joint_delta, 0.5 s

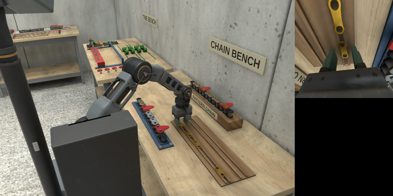R joints 73 45 86 0 49 -71, 215 -499 40, -1 0 -100, 2 100 0, 42. Torso joints 539. Base. Camera -707 47 770, 82 -31 -47, -38 -93 -4

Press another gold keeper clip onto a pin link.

R502511502501486496491 B500500500
